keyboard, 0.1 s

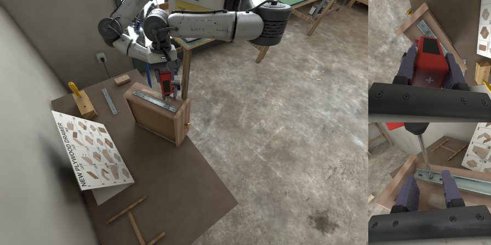R -40 614 528, -6 19 -98, -100 5 7, 40. L -50 447 482, 9 98 -17, -97 5 -22, 42. Base. Camera 1700, 4 85 53, 100 -5 0

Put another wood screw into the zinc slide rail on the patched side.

L> x10
